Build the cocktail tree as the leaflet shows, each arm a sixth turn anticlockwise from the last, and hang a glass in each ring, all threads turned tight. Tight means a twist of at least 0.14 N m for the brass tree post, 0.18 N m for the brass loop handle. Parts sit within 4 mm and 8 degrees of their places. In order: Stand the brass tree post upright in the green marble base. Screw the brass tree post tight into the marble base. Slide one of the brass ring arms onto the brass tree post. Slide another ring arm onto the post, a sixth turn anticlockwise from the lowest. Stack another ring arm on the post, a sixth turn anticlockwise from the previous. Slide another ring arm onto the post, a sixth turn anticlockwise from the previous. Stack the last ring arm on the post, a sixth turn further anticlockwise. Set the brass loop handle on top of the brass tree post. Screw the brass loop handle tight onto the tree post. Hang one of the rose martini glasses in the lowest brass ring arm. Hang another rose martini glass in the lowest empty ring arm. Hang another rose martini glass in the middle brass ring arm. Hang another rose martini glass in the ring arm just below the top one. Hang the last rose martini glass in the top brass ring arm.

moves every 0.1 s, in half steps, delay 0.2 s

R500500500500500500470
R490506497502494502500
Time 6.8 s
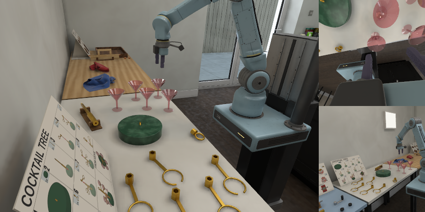C526 R504575502500600500469500595072e577486488

R474512495504484502500
R449524489506466506500
R419536485509448511500
R399544480511438515500
R387544476511432519500
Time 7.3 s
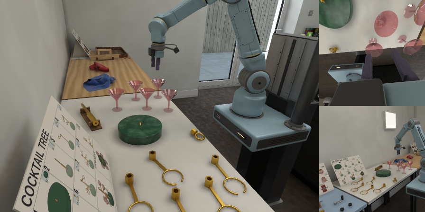C526 R496579501496600503452495587042e572488488

R385542476509430521500
R381542473507428522500
R379544471505426524500
R383546471501428524500
R387550472497428522500
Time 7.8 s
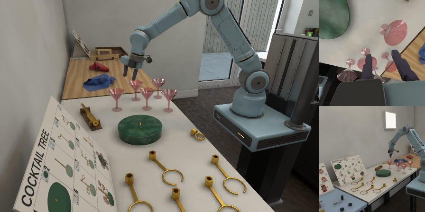C526 R466591494477597502411477540042e553500490

R389558472495428522500
R399564472491430522500
R413572473489432519500
R427576478489438517500
R441582477489446515500
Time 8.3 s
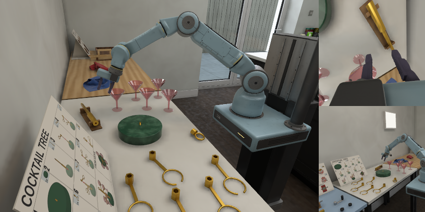C526 R437606485465591478411460480042e533524504

R457572480489462509500
R475552487494480506500
R488526491498492504500
R496510496
R498504498
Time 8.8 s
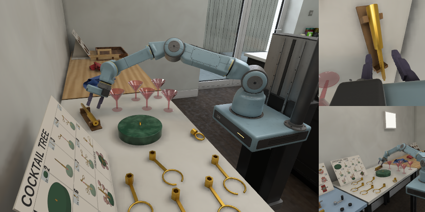C526 R426624480468585459427450453042e520554511

hold
hold
R502502492
R503506484500502500500
R501510480
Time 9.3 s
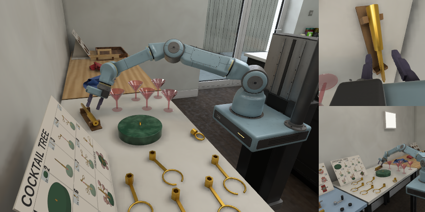C526 R426625480468585459427450453042e520555510

R499514482500502500500
R499512488
hold
hold
hold
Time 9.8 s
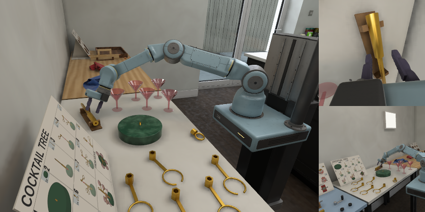C526 R426627476468585459427450454042e519556508

R494508496
R488518491
R487530485
R487530483
R485528483
R483522485
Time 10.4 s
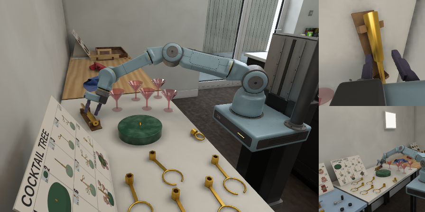C526 R424631474468585459427450454042e517560506

R487512489
R492506494
hold
R498504498
hold
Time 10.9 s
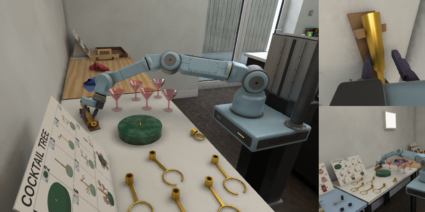C526 R421635471467585459427450454042e515568501

hold
R500498506500504500500
R501494514500506500500
R499492516
R495494510
hold
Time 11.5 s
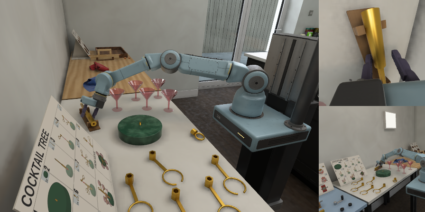C526 R421635473466585460425450456042e516567502

hold
hold
R500500500500500500460
R500500500500500500460
R500500500500500500462
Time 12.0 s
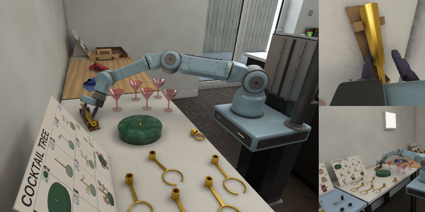C526 R420634473466585460425450456041e516567502

hold
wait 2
R500496502
R500488502
R500466500
R500434498
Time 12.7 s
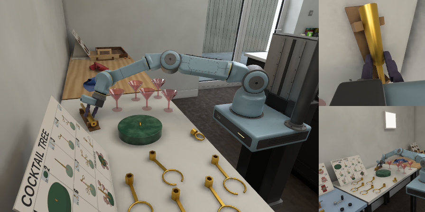C526 R420634473466585460425450456025e516567502

R505416486508506504500
R512422469521512511500
R519440449533516516500
R527460443541520518500
R531474444545522519500
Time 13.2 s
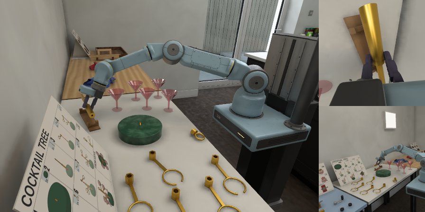C526 R421619470462587468425451456025e518552499

R535476444545522519500e540438360
R545474448547522515500e546456362
R553472453549524513500e550472365
R561470455553524513500e551484373
R576470466559526511500e553494381
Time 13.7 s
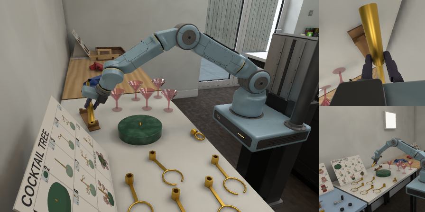C526 R430612455447584513423458452025e529532467

R592466475566528508500
R609460488570532504500
R624460503578536500500
R617466515572534496500
R601478518562528494500
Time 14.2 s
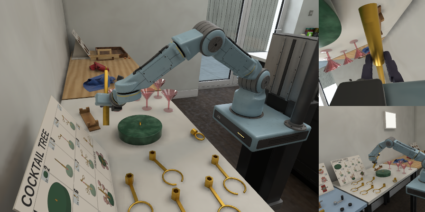C526 R452603448451556566414478454025e544530434

R567494516542520494500
R536506508522512497500
R514506505510506499500
R504502502
hold
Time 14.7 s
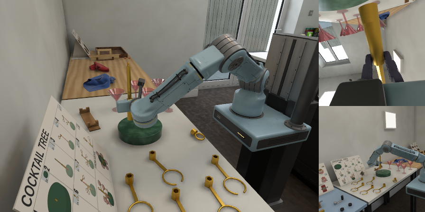C526 R474599451469519593405500469025e554539417

hold
R516500503502500502500
R532504506
R540506506504498502500
R540506506
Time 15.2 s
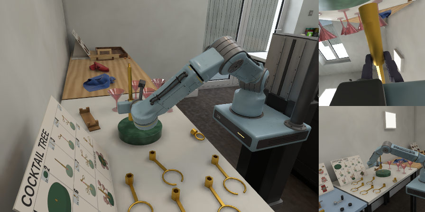C526 R476599452470517594405500470025e555540416

R530508504502500502500
R518510503
R506514500
R502514500
R500514500
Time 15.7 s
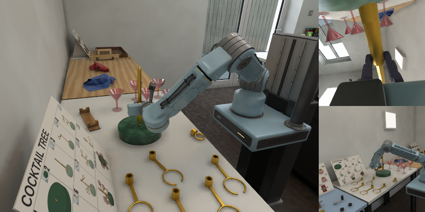C526 R484602453469515594405500469025e559537414

R500514500
R500510500
R500506500
hold
hold
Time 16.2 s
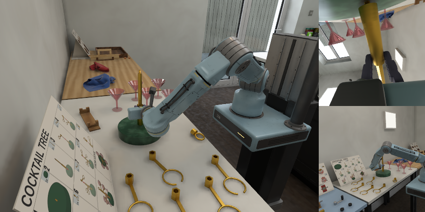C526 R484606453469515594405500469025e558540413

R502504500500500500528
R504502502
R506490504496500498500
R508472504488498495500
R506446504470494490500e524412541
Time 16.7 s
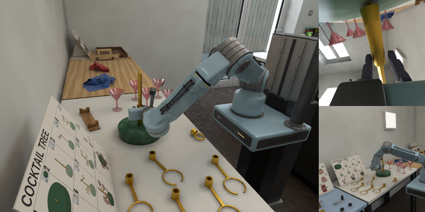C526 R485606453469516594405500469040e558540413

R502424504457492486500
R502414504443492479500e535370592
R500414502429492472500e538376606
R500422496424492470500e525394622
R496436494424492470500
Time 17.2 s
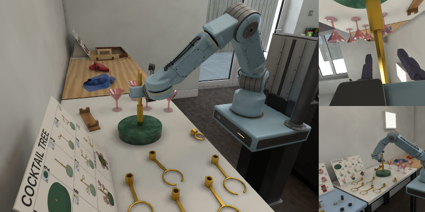C526 R486589454469553579407501463054e564516427

R494456494424494468500
R494476492424494466500
R494488492432494470500
R494496494445496477500
R496498494463498482500
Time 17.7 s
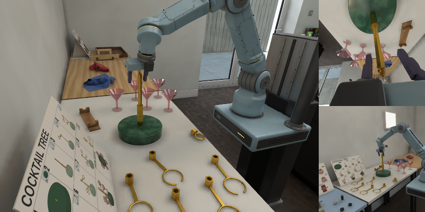C526 R485576453490597522410500456054e565496459

hold
hold
hold
hold
hold
